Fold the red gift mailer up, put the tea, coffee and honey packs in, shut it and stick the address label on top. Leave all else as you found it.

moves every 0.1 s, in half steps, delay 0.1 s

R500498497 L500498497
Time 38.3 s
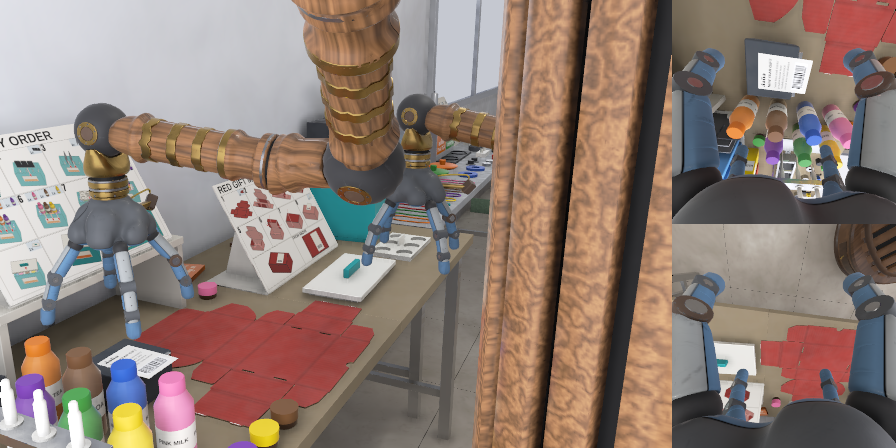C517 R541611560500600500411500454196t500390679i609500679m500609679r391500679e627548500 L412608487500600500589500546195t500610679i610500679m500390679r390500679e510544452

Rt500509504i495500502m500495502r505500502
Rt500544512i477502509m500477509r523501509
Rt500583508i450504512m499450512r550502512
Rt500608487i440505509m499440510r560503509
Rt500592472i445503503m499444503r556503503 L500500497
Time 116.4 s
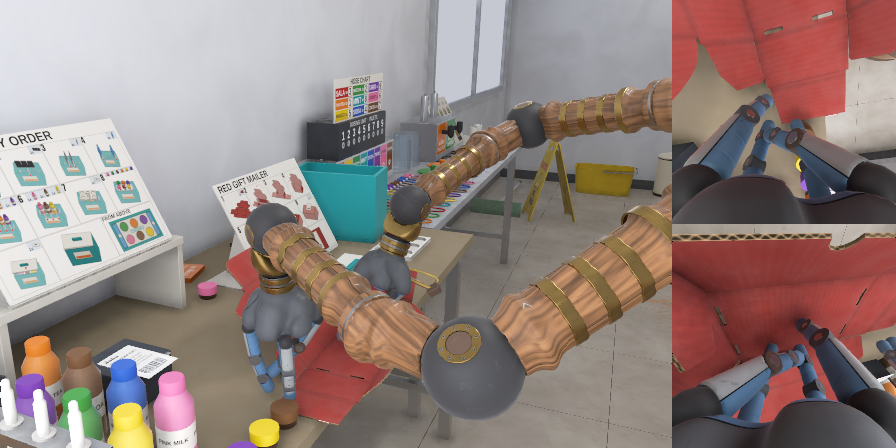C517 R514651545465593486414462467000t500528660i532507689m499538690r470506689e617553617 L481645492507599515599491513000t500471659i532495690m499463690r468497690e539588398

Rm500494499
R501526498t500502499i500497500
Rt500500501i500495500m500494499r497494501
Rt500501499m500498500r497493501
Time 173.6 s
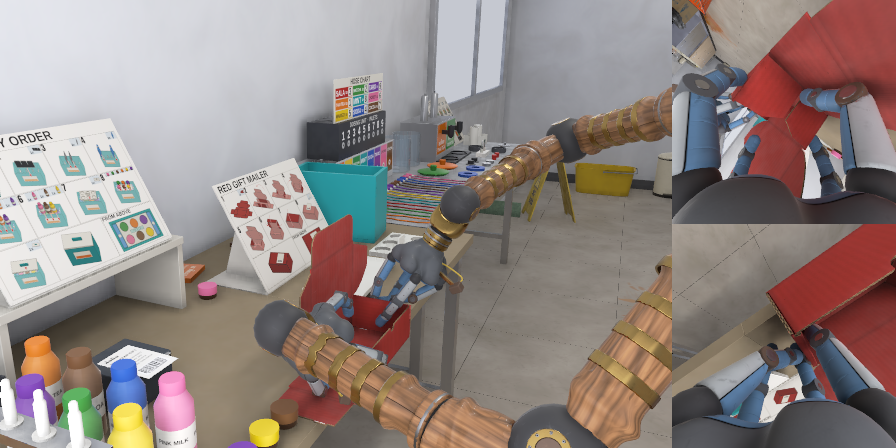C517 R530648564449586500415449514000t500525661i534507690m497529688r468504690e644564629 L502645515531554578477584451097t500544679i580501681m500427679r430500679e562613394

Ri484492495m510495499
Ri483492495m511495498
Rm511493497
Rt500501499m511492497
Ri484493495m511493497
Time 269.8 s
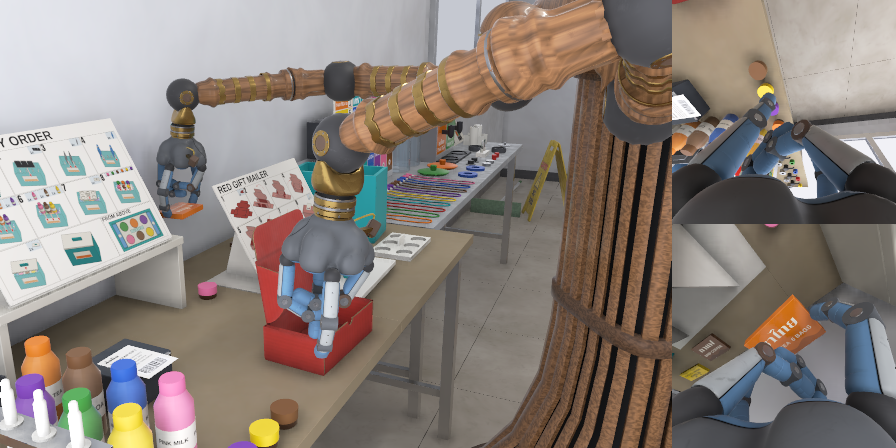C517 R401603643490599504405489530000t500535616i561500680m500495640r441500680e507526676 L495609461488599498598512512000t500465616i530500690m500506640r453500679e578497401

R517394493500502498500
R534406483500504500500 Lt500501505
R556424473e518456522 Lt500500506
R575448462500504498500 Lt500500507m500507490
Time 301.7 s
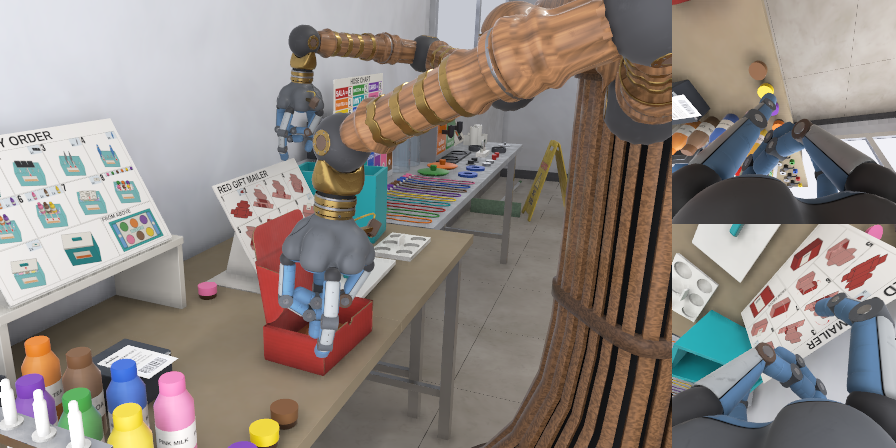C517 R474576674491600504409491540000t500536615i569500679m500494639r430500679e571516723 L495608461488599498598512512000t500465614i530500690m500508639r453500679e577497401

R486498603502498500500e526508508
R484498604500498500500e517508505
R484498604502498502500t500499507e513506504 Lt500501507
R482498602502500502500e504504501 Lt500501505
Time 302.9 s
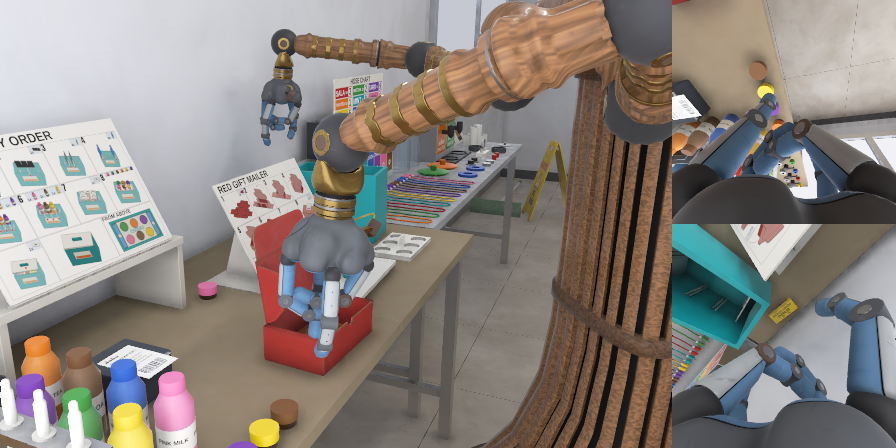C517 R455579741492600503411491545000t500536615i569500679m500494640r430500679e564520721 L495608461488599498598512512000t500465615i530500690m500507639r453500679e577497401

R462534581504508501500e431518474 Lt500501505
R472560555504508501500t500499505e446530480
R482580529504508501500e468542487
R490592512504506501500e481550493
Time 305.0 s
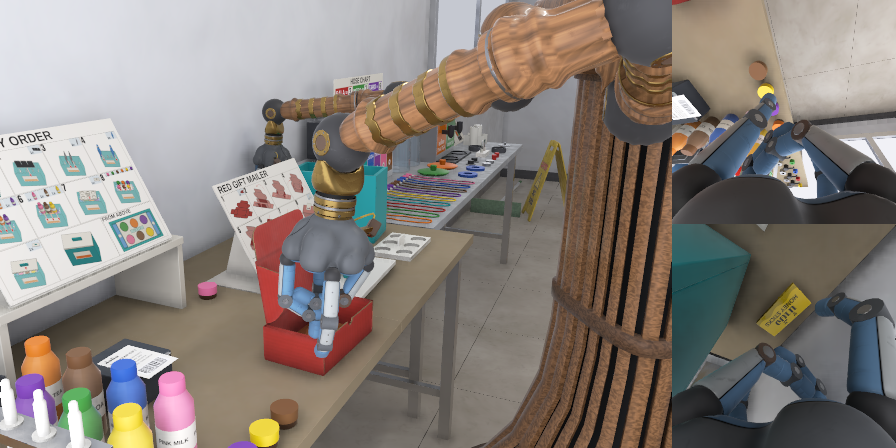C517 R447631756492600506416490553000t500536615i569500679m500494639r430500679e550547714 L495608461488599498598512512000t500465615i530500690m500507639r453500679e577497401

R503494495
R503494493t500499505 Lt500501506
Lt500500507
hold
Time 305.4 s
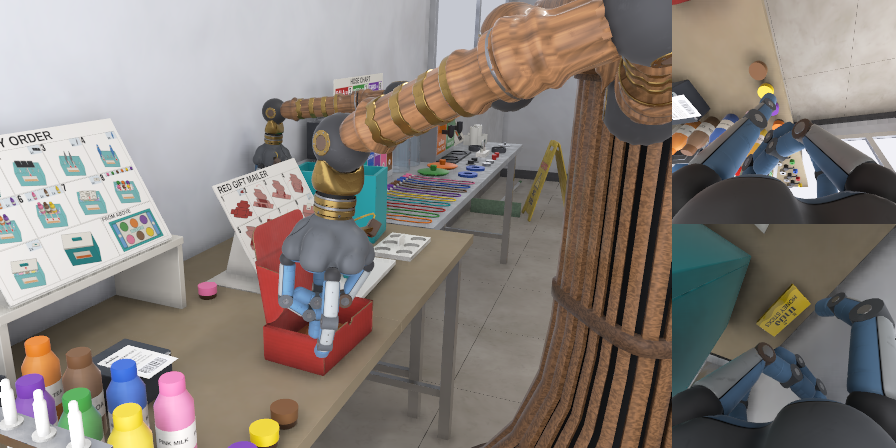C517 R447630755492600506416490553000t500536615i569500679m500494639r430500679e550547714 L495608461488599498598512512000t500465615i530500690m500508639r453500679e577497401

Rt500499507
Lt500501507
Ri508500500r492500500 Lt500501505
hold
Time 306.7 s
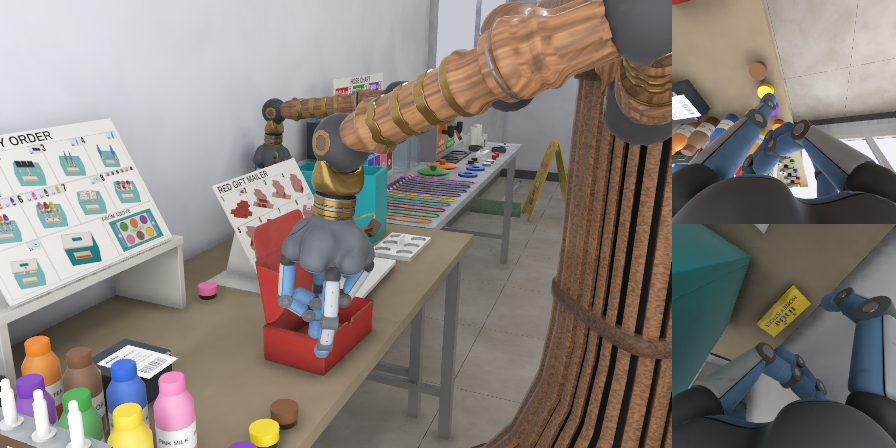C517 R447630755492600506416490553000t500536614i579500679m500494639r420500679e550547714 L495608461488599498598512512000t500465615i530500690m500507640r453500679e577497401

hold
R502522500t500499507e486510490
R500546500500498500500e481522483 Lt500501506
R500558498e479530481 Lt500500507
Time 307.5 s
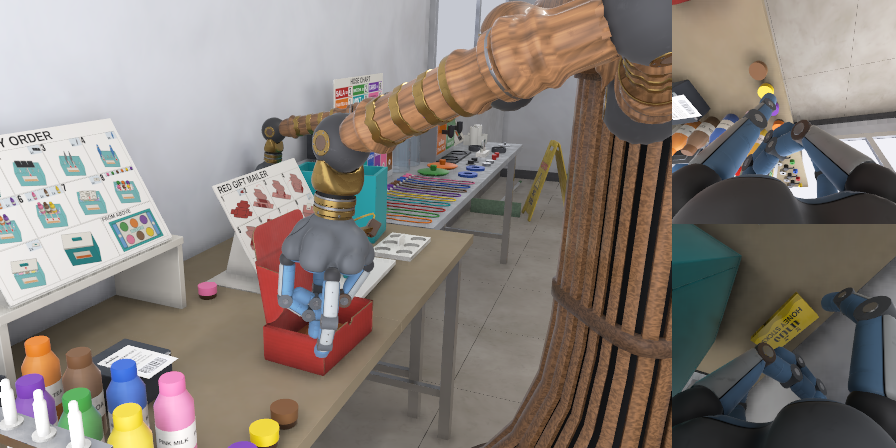C517 R447649756492600505416491553000t500535615i579500679m500494639r420500679e545556709 L495608461488599498598512512000t500465615i530500690m500507640r453500679e577497401

R502528498t500499507
R502512500
R504502497 Lt500501506
hold
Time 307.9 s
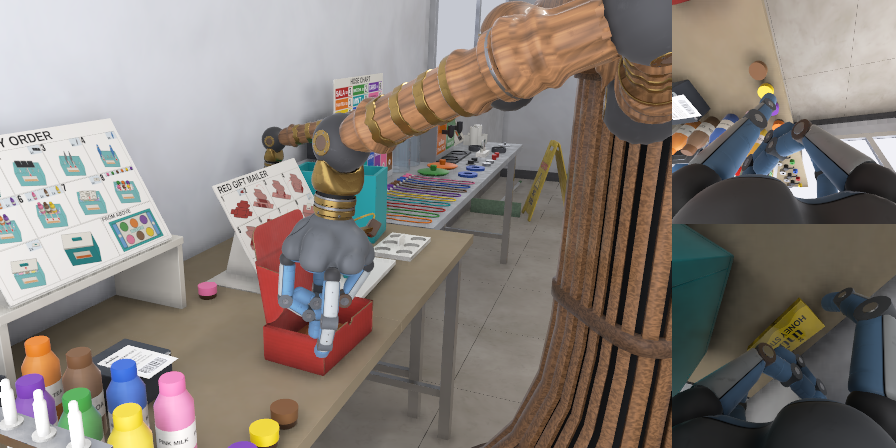C517 R446653756492600505416490553000t500536615i579500679m500494639r420500679e544558708 L495608461488599498598512512000t500465615i530500690m500508639r453500679e577497401

Rt500499505 Lt500500507
Ri492500500r508500500
hold
Rt500499507i492500500r508500500 Lt500501507
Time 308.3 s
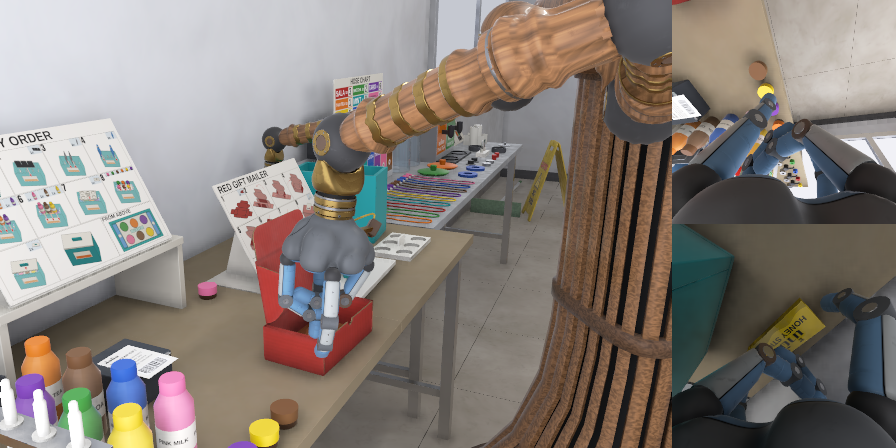C517 R447653756492600505416490553000t500536615i574500679m500494640r425500679e544558708 L495608461488599498598512512000t500465615i530500690m500507639r453500679e577497401

Ri492500500r507500500 Lt500501505
Ri493500500r507500500
Ri493500500r507500500
Rt500498505i494500500r506500500 Lt500501506
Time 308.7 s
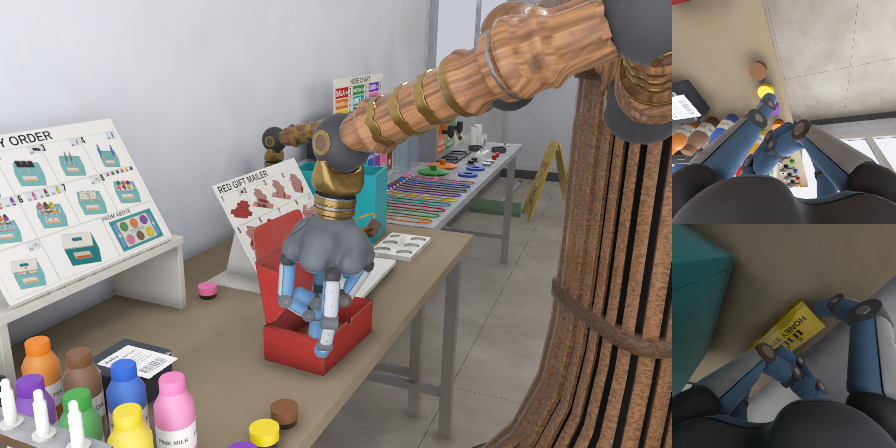C517 R447653756492600505416490553000t500536615i566500679m500494639r433500679e544558708 L495608461488599498598512512000t500465615i530500690m500507639r453500679e577497401

Rt500499505i493500500r506500500
Rr506500500 Lt500500507
Rt500499507
hold
Lt500501507
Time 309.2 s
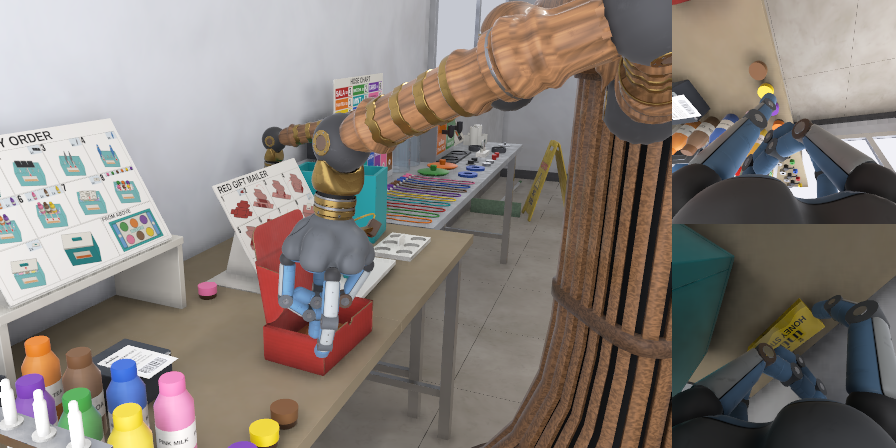C517 R447653756492600505416490553000t500536615i565500680m500494640r434500679e544558708 L495608461488599498598512512000t500465615i530500690m500507639r453500679e577497401

Ri494500499 Lt500501505
R502492498t500498505
R502462498
R504428499 Lt500501506
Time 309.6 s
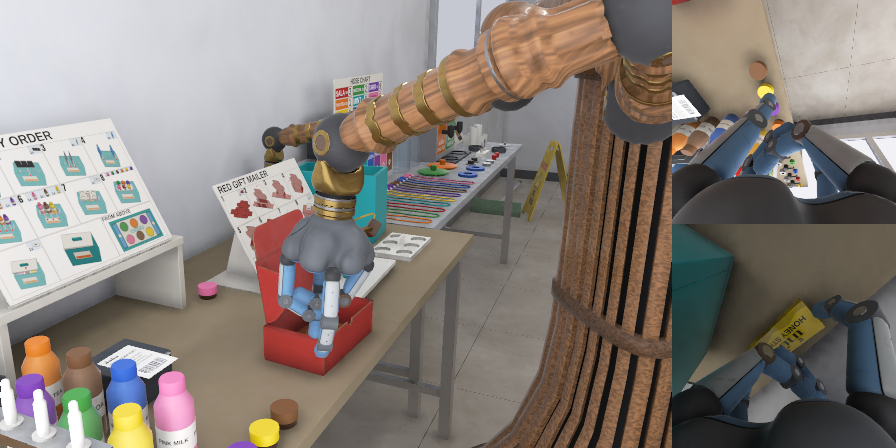C517 R446652755492600505416490553000t500535615i564500680m500494639r434500680e545557709 L494609461488599498598512512000t500465615i530500690m500507639r453500679e577497401

R506404499e518450522
R506398497e513448518 Lt500500507
R504398497e506450511
R502398498e503452508
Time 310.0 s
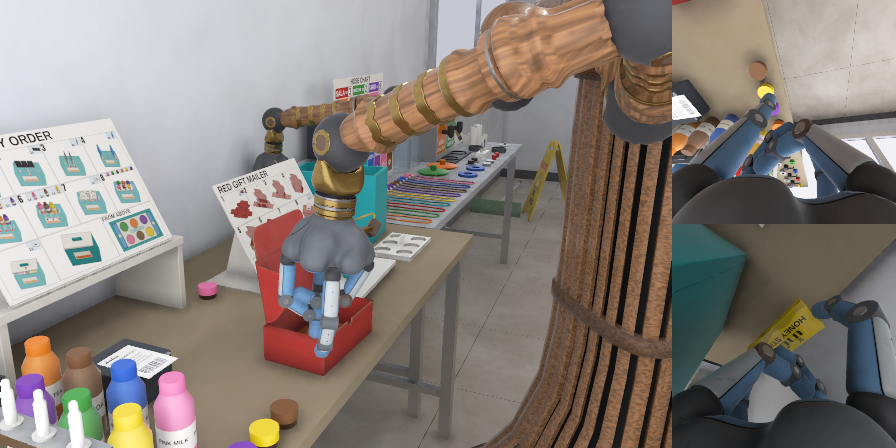C517 R447632755491599506416490553000t500535615i564500680m500494639r434500680e550546714 L495608461488599498598512512000t500465615i530500690m500508639r453500679e577496401

R504396497500498500500e504448510 Lt500501507
R506394497e503446508 Lt500501505
R508390497498496500500e499446504
R507388495498494500500e498446502
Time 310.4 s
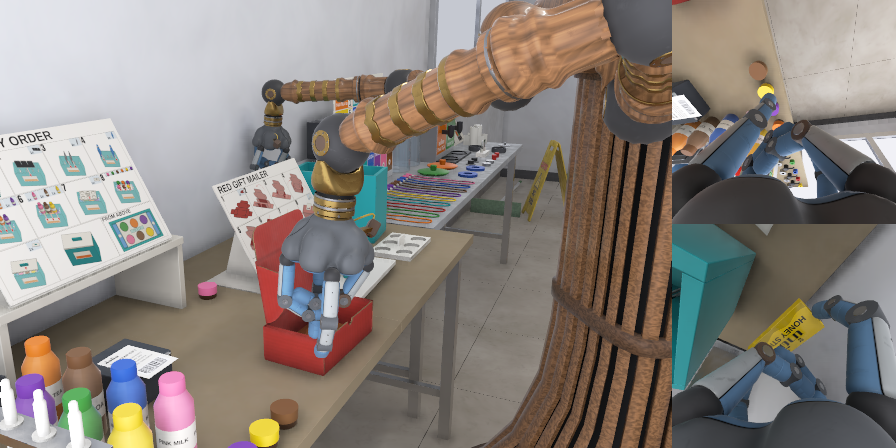C517 R447610755491599506415489552000t500535615i564500680m500494640r434500680e553534717 L494609461488599498598512512000t500465615i530500690m500507640r453500679e577496401

R507390493e500446500 Lt500501506
R510394488500496498500e497448496
R516398471500494500500e513448504 Lt500500507
R524414448500492500500e526460510
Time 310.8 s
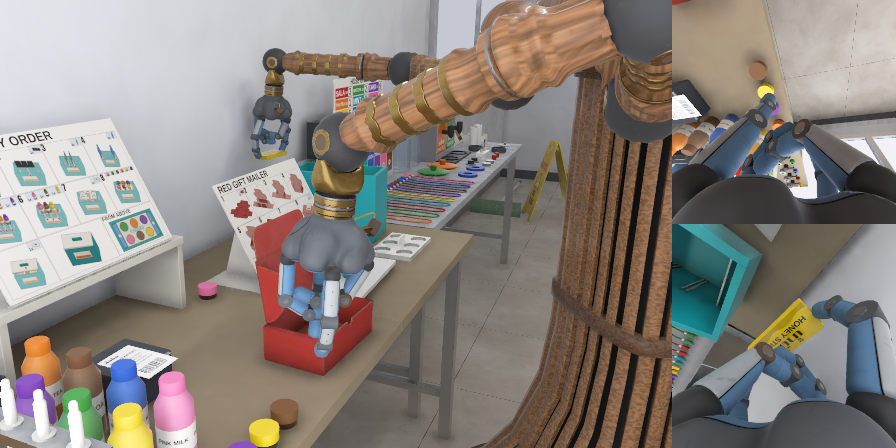C517 R449587753491599506413489548000t500535614i564500680m500493639r434500680e556522718 L495609461488599498598512512000t500465614i530500690m500508639r453500679e578497401

R528438423500492500500e534468513
R535472403498494498500 Lt500501507
R534488395498494498500 Lt500501505
R534494395498494498500e528500510
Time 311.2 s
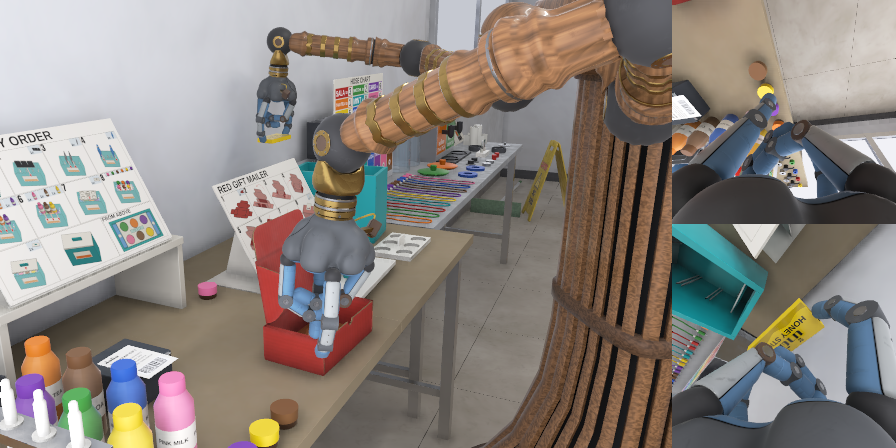C517 R455576736491599506411489544000t500535615i564500680m500494640r434500680e566518722 L495609461488599498598512512000t500465615i530500690m500507640r453500679e577497401

R534498393498494500500e524498508
R536498393498494500500e521498507 Lt500501506
R534498391498494498500e509500503
R532498392498496498500e500500500 Lt500501507
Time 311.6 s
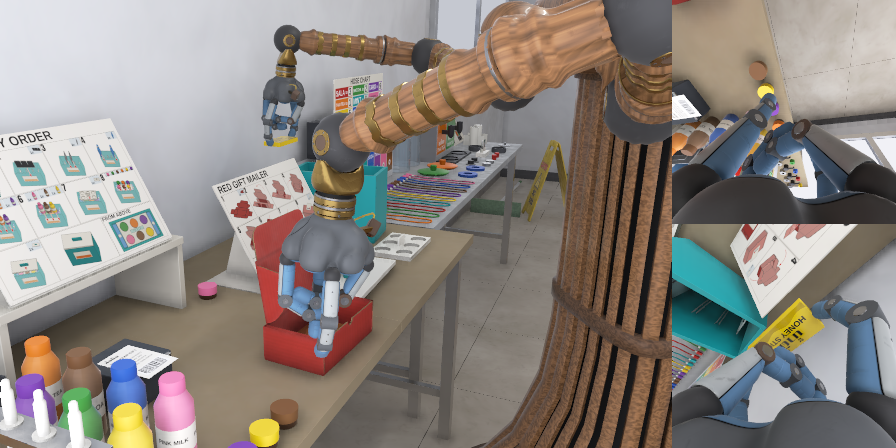C517 R462576713490599506409489540000t500535614i564500680m500493639r434500680e573517724 L495608461488599498598512512000t500465615i530500690m500508639r453500679e577497401

R527498390e496498499
R525500391e485502496
R523500391e481500495
R523500389e470498491 Lt500501505
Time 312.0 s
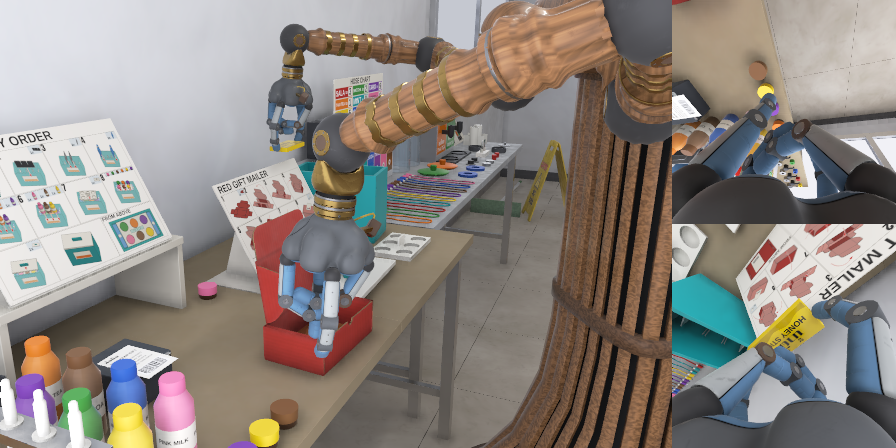C517 R468575690491599506408489539000t500535615i564500680m500494640r434500680e572516723 L495608461488599498598512512000t500465615i530500690m500507640r453500679e577497401

R521500389e466496489
R521498389498502500500e459496486
R521498389e455492483 Lm500507489
R521500389498502498500e448492480 Lt500500506
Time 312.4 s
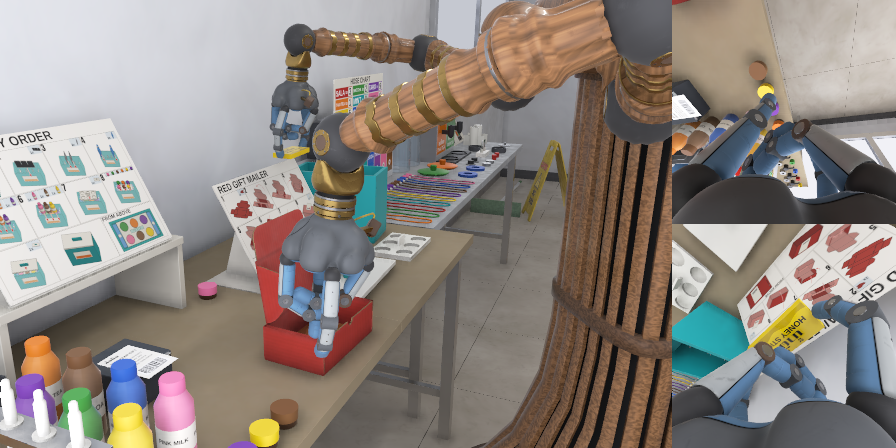C517 R472576667490599506409489540000t500535614i564500680m500493639r434500680e565514721 L495609461488599498598512512000t500466614i530500690m500508639r453500679e577497401

R519500390498504498500e444494478 Lt500500507
R519500390e439492473
R521500391498502500500e437494469
R521500391498502500500e434494466
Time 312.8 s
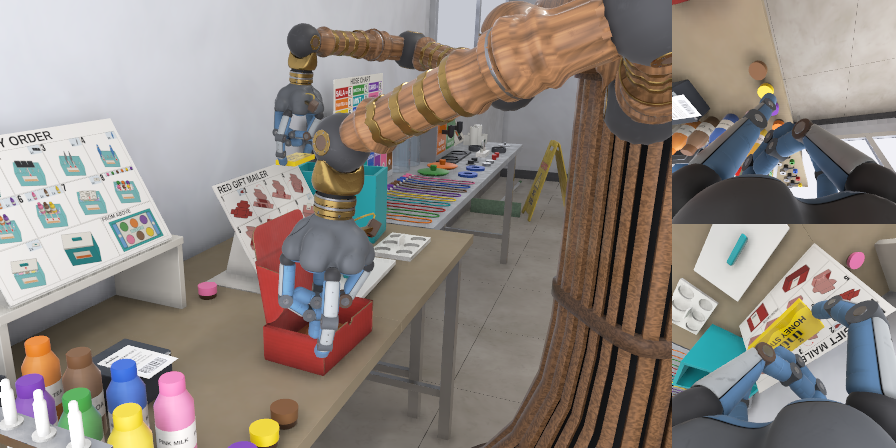C517 R476576643491599506410489541000t500535615i564500680m500493639r434500680e552511715 L495609461488599498598512512000t500465615i530500690m500508639r453500679e577497401

R522498393498502500500e428490457 Lt500501505
R522500393e425492451
R521500391498502500500e425492447
R519500392e424490441 Lt500501506
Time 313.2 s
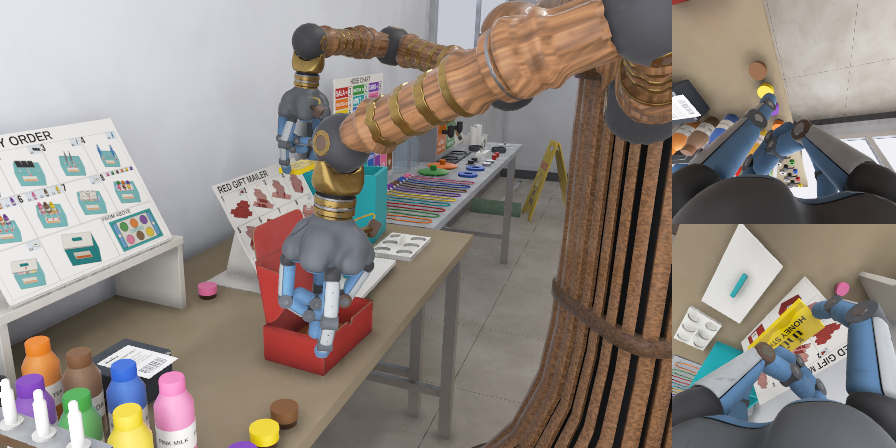C517 R481577620491599505410489543000t500535615i564500680m500494640r434500680e537509705 L495609461488599498598512512000t500465615i530500690m500508639r453500679e577497401

R520498394498502498500e423490433
R522500393498502498500e424492429 Lt500500507
R522500393498502500500
R522500393498502500500
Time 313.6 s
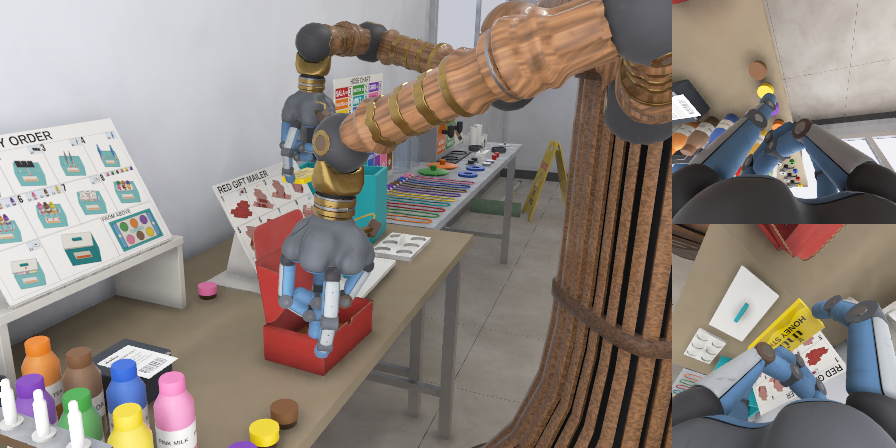C517 R485577596491599505411490545000t500535614i564500680m500493639r434500680e521506690 L495609461488599498598512512000t500465615i530500690m500508639r453500679e577496401

R522502395498502500500e434494413
R522508395500502500500e437492411 Lt500501505
R522514397 Lm500507489
R524522397498502500500
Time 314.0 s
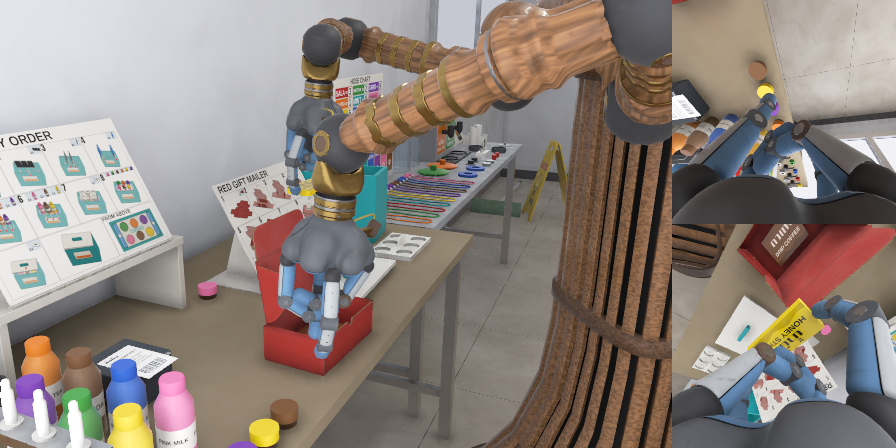C517 R489578573491599506412489546000t500535615i564500680m500494640r434500680e507504669 L495609461488599498598512512000t500465615i530500690m500507640r453500679e577496401

R525530401 Lt500501506
R526538407e457520408
R522556420e464526415 Lt500500507
R518572434
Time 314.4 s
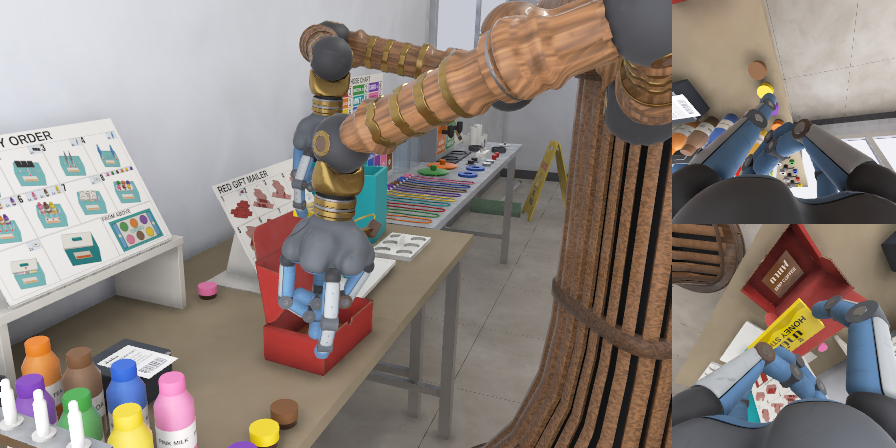C517 R494586551491599506413490547000t500535614i564500680m500493639r434500680e497508649 L495609460488599498598512512000t500465614i530500690m500508639r453500679e577496401

R510590460
R504602485e486564478 Lt500501507
R500606500e492560489 Lt500501505m500507490
R499604506e495566495
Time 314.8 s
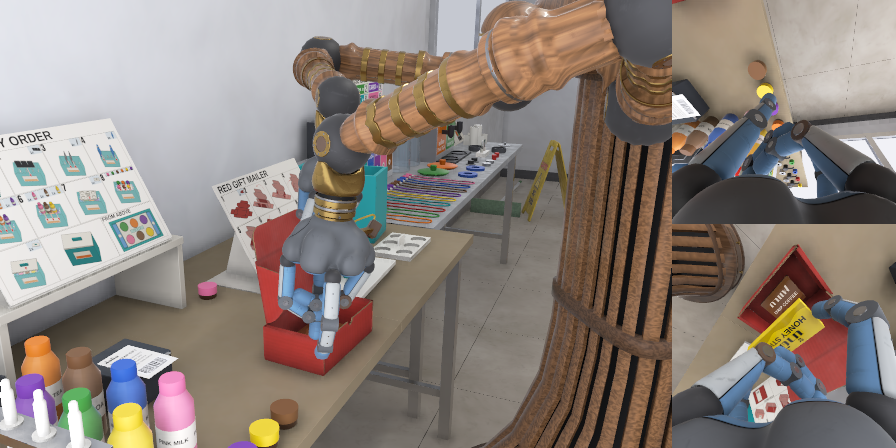C517 R496607543492599506412490547000t500535615i564500680m500494640r434500680e493521641 L495609460488599499598512512000t500465615i530500690m500507640r453500679e577497401

R499596506e496562501
R499582504e498548498 Lt500501506
R499556504e500534500
R501532504 Lt500501507m500507490
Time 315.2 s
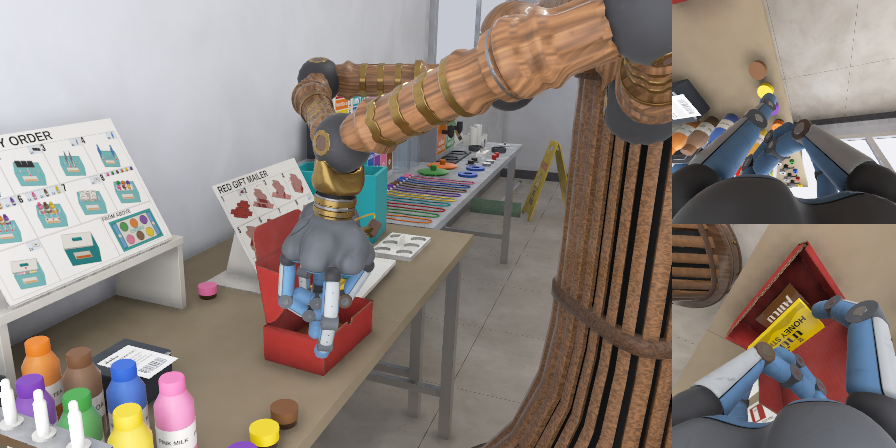C517 R495627543491599505412490547000t500535615i564500680m500493639r434500680e493532640 L495609460488599499598512512000t500465615i530500690m500507639r453500679e578497401

R501510504
R503504504 Lm500507490
hold
Lt500501505
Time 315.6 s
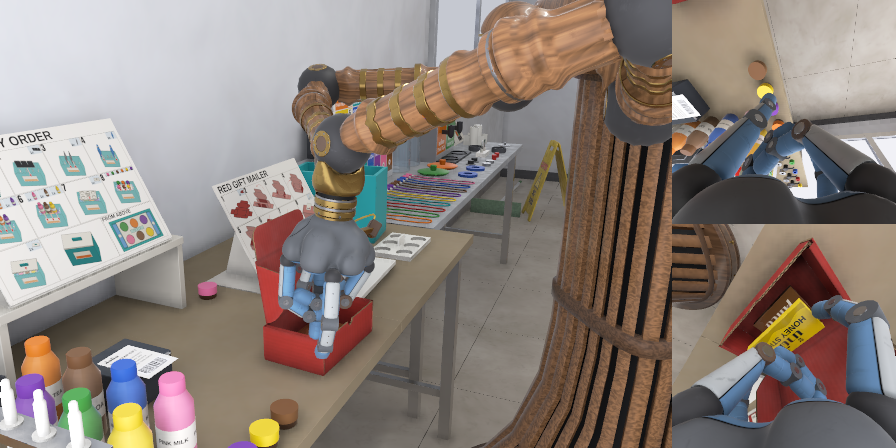C517 R495630544491599505412490547000t500535615i564500680m500493639r434500680e493533640 L495609460488599499598512512000t500465615i530500690m500507640r453500679e577497401

hold
hold
R501500504
R501500506 Lt500500506m500507489
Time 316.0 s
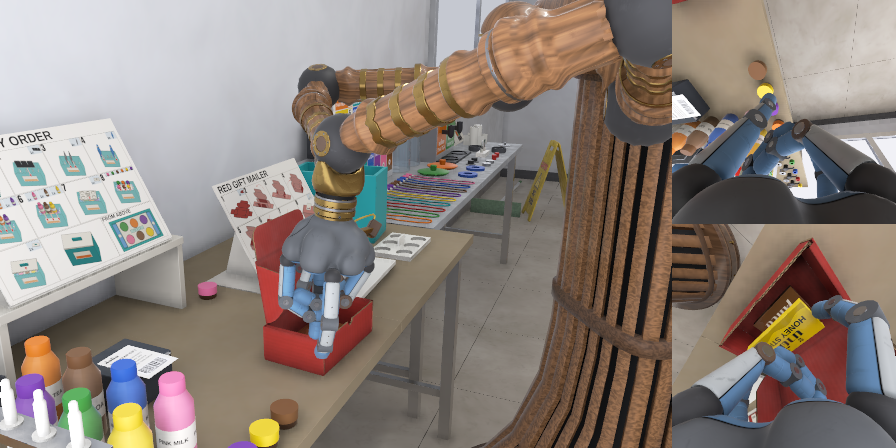C517 R495630544491599505412490547000t500535615i564500680m500494640r434500680e493533641 L495609460488599499598512512000t500466614i530500690m500508639r453500679e577497401

Lt500500507
hold
hold
R497524505500498500500
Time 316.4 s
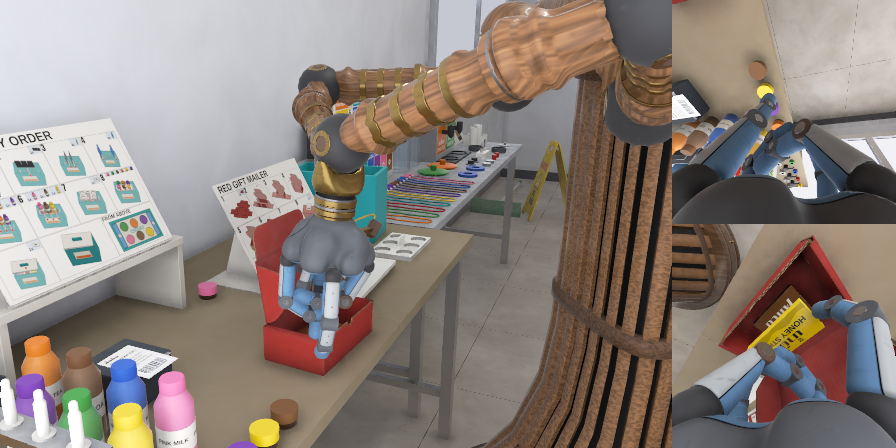C517 R495630544491599505412490547000t500535614i564500680m500493639r434500680e493533641 L495609460488599499598512512000t500465615i530500690m500508639r453500679e577497401

R493550505500496500500 Lt500501505
R491560507e502534498
R493554507e501526496
R497540505e501524496
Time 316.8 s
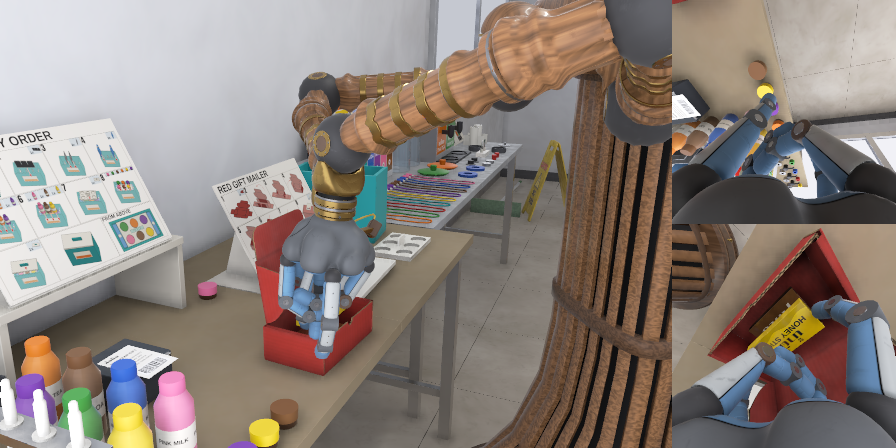C517 R493640545491599505412490546000t500535615i564500680m500494640r434500680e493539640 L495609460488599499598512512000t500465615i530500690m500508639r453500679e577496401

R500526502 Lt500500506
R500510502 Lt500500507
hold
hold
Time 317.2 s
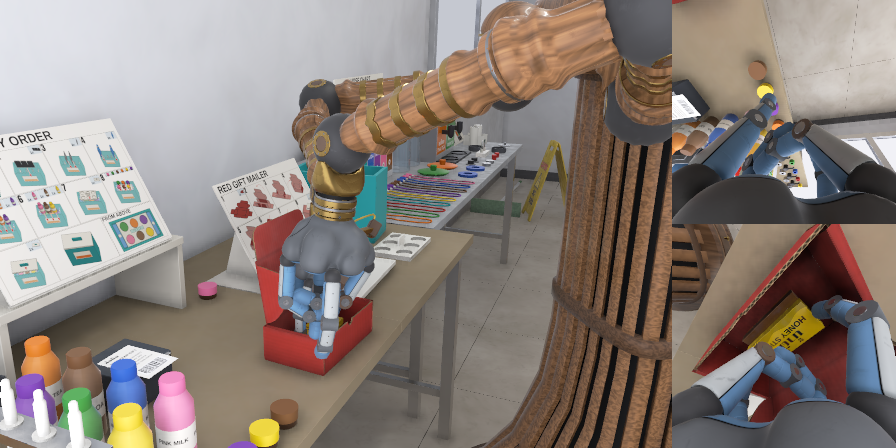C517 R493645545491599505412490546000t500535614i564500680m500493639r434500680e494542640 L495609460488599499598512512000t500465615i530500690m500508639r453500679e577496401

Rt500499504i507500500m500496494r495500500
Rt500499507i508500500m500496494r493500500 Lt500501505
Ri508500500r493500500
Ri504500500r498500500
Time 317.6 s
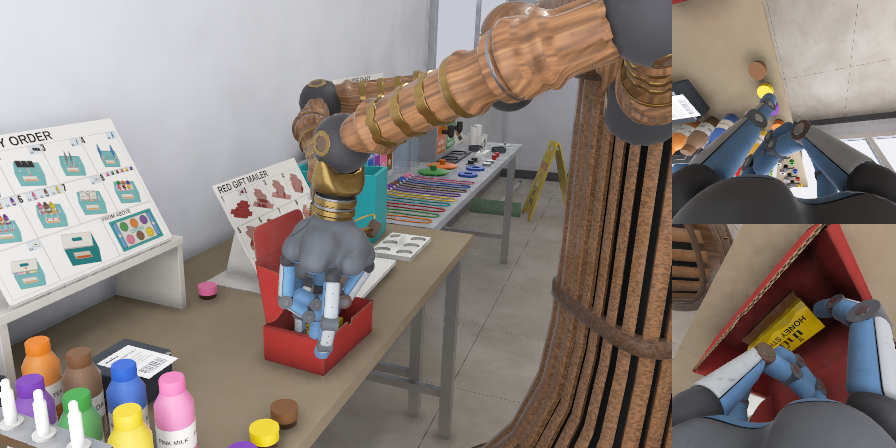C517 R493645545491599505412490546000t500535615i570500680m500494640r429500680e494542640 L495609460488599499598512512000t500465615i530500690m500507640r453500679e577496401

Rt500499506i499500500r501500500 Lt500501506
Rt500499505r502500499
Rt500499504i498500499r502500499 Lt500500507
hold
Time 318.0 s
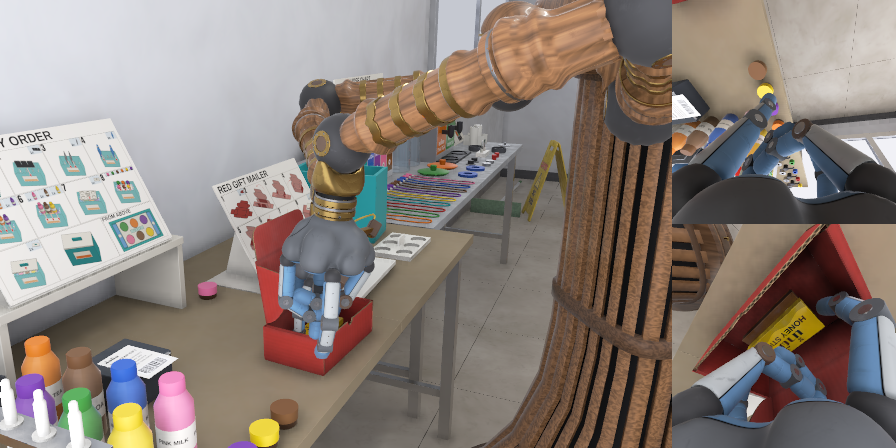C517 R493645545491599505412490546000t500535615i571500680m500494639r429500679e494542640 L495609460488599499598512512000t500465614i530500690m500508639r453500679e577496401

Rt500499507
Rm500496494
Lt500501505
Rt500499506
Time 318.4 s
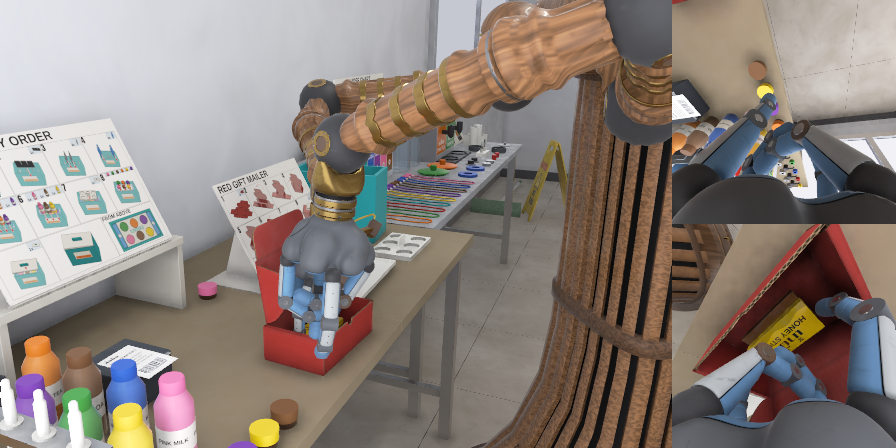C517 R493645545491599505412490546000t500536615i570500679m500494639r430500679e494542640 L495609460488599499598512512000t500465615i530500690m500507640r453500679e577496401

R502496502t500499507m500493490
R506474499 Lt500501506
R510448498
R514432496e496460501 Lt500500507
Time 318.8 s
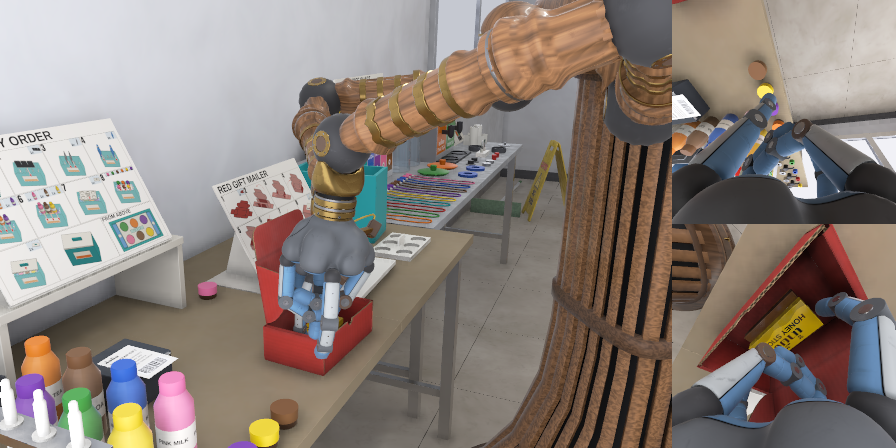C517 R493640545491599505412490546000t500535615i570500679m500493639r430500679e493539641 L495609460488599499598512512000t500465614i530500690m500508639r453500679e577496401

R515426496e497456494
R513416494e498456498
R509408491500498500500e497450496 Le494508501
R495410483500492500500e498450488 Lt500501505
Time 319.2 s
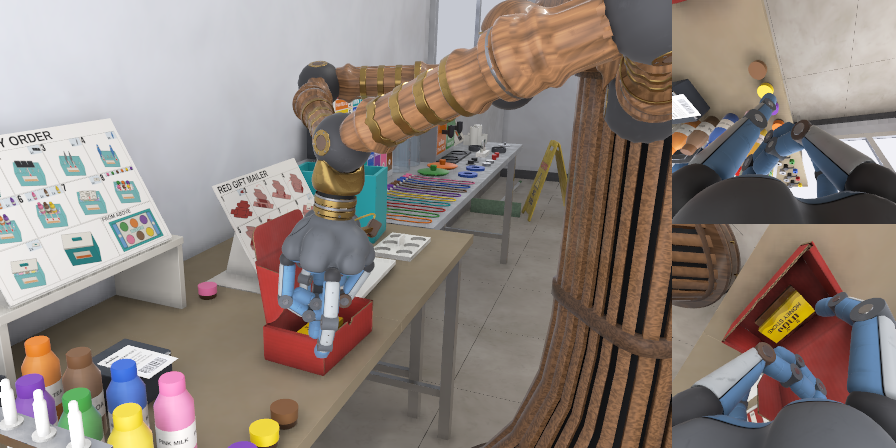C517 R496622543491599505411489545000t500536615i570500679m500493638r430500679e493528641 L495609460488599499598512512000t500465615i530500690m500507640r453500679e577497401

R479410471500482500500m500493491e497452482 Lm500507489
R464422465502474500500e496464476
R453432461502468500500e497464466 Lt500501506
R449438457500466500500
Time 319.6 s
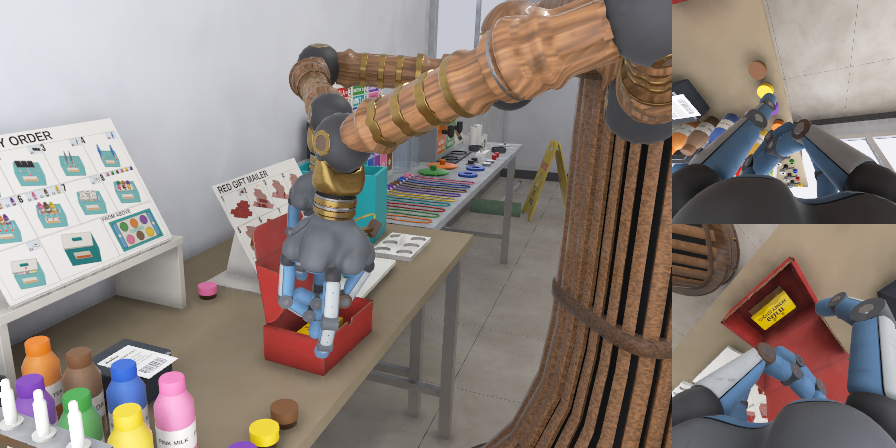C517 R489605535490599504405489528000t500535615i570500679m500493639r430500679e492518636 L495609460488599499598512512000t500465614i530500690m500507639r453500679e577497401

R449436457500466502500 Lt500501507
R451436459500466502500
R451438459498466502500e498476464
R456444464498470502500
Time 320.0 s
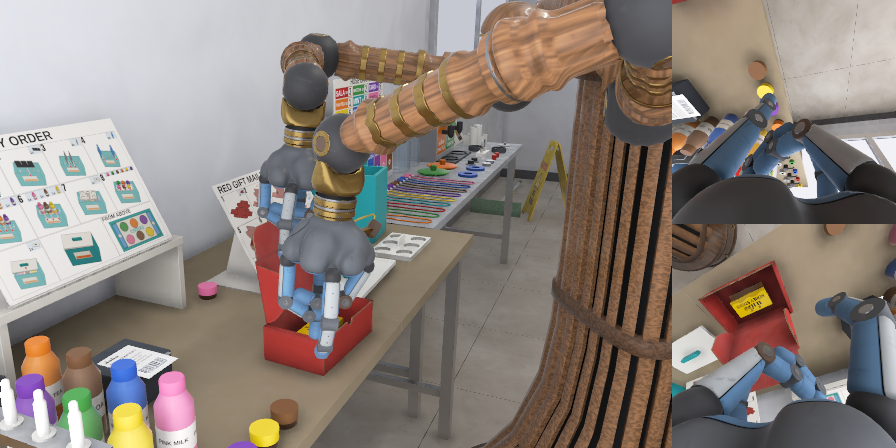C517 R477591525489599501401489502000t500536615i570500679m500493638r430500679e492513629 L495609460488599499598512512000t500465615i530500690m500507639r453500679e577497401

R461450470498474502500 Lt500501505
R475466480500482502500
R484478488500490502500
Lt500501506
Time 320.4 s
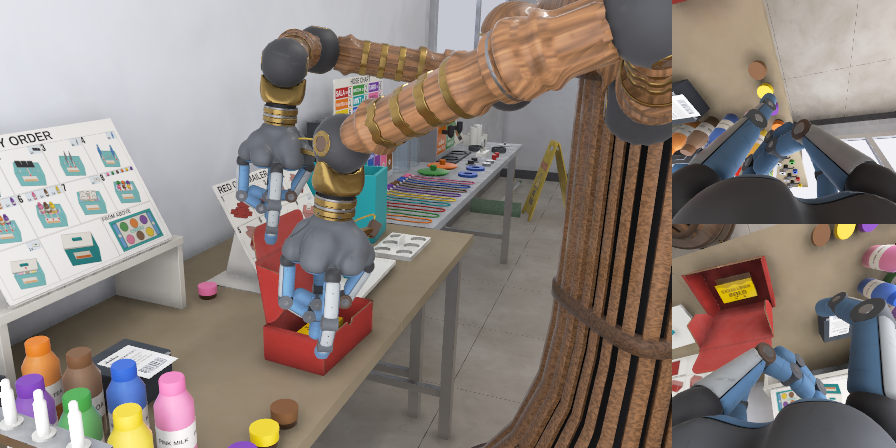C517 R471583520488599499401488488000t500535615i570500679m500493639r430500679e492510624 L495609460488599499598512512000t500465614i530500690m500508639r453500679e577497401

R500496502
Lt500500507
hold
hold
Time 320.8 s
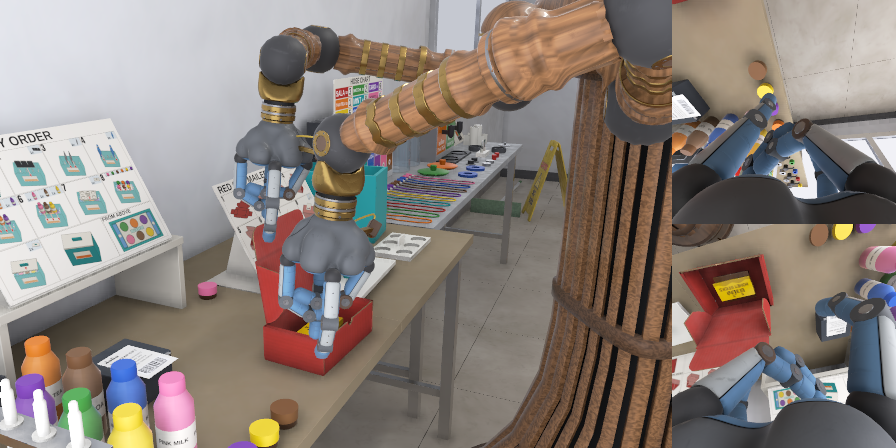C517 R470583520488599499401488488000t500535615i570500679m500493639r430500679e492510624 L495609460488599499598512512000t500465615i530500690m500508639r453500679e577497401

hold
Lt500501505
hold
hold
Rm500493490 Lt500501506
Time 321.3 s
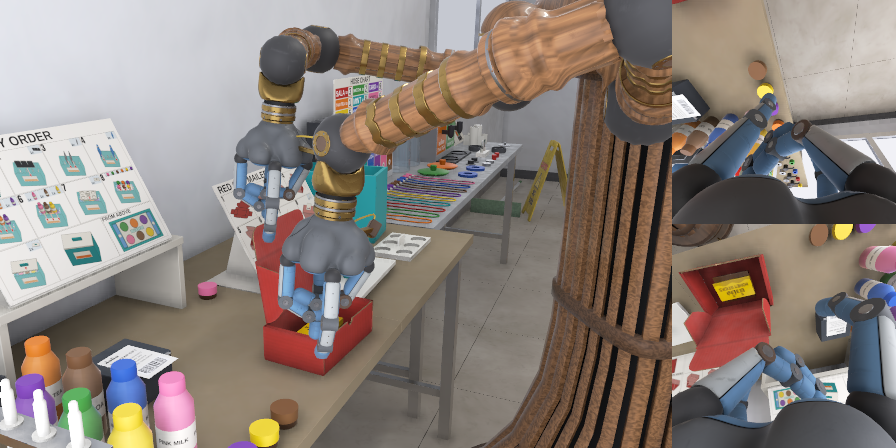C517 R470583520488599499401488488000t500536614i570500679m500493638r430500679e492510624 L495609460488599499598512512000t500465614i530500690m500507639r453500679e577497401

hold
Lt500501507
hold
hold
hold
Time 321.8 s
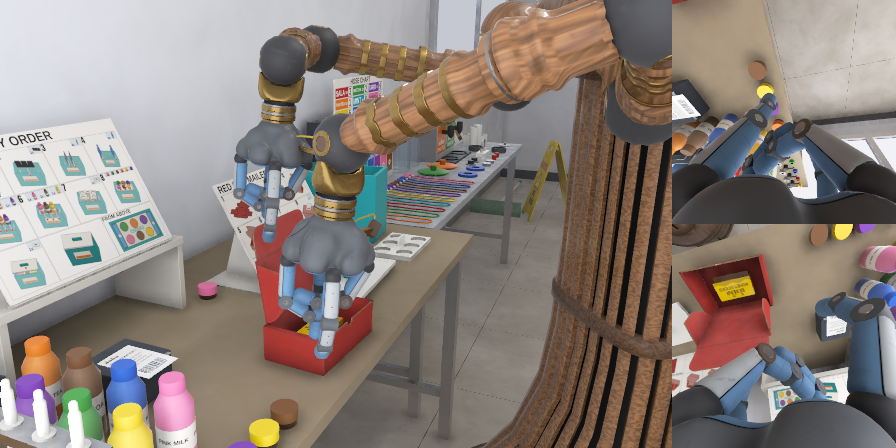C517 R470583520488599499401488488000t500535615i570500679m500493639r430500679e492510624 L495609460488599499598512512000t500465615i530500690m500507639r453500679e577497401

Lt500501505
L501496504
hold
L503498504t500501506
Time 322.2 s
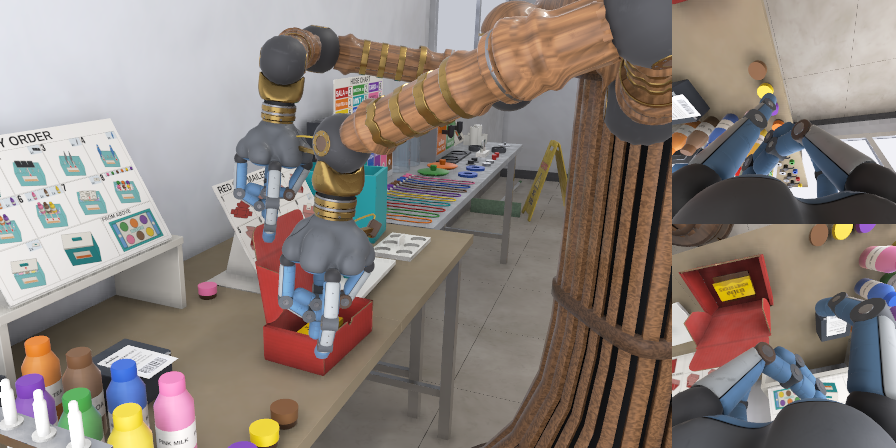C517 R470583520488599499401488488000t500535615i570500679m500493639r430500679e492510624 L494608461488599499598512512000t500465614i530500690m500507639r453500679e577497401

hold
Lt500500507
hold
B498505494
B495513485
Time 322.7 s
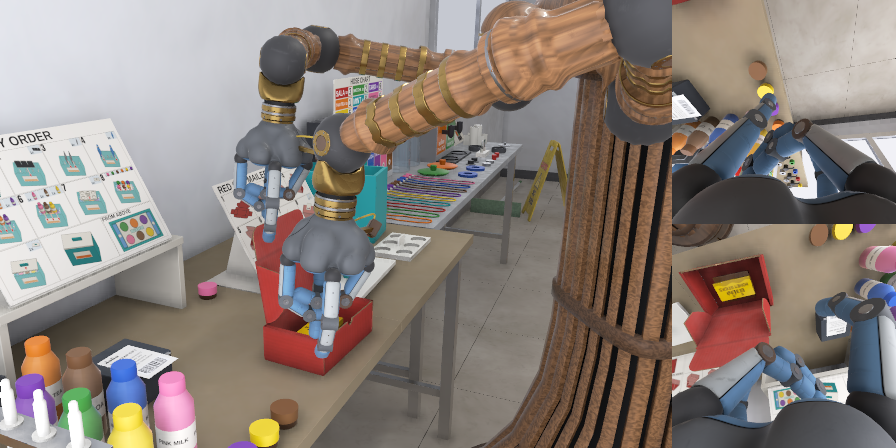C517 R470583520488599499401488488000t500536615i570500679m500493639r430500679e493510624 L495609461488599499598512512000t500465615i530500690m500507639r453500679e577497400

Lt500501505 B491523474
B487532464
B485541455
Lt500501506 B483548447
